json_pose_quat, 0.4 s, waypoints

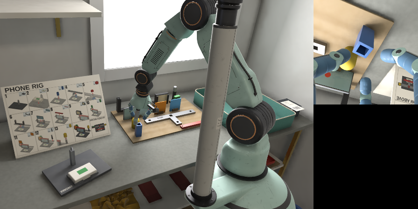R 474 154 116, 22 -1 -97, 15 99 2, 49, tips 0 -33 147, 28 16 146, -28 16 146. Base. Camera -467 620 772, 75 -45 -48, -47 -88 8
{"arm": {"position": [0.474, 0.154, 0.116], "rotation": [0.113, 0.075, 0.991, 0.002], "gripper": 0.049, "thumb": [0.000, -0.033, 0.147], "index": [0.028, 0.016, 0.146], "middle": [-0.028, 0.016, 0.146]}, "base": [0.000, 0.000, 0.000]}

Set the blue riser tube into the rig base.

{"arm": {"position": [0.478, 0.149, 0.063], "rotation": [0.115, 0.073, 0.991, -0.011]}}
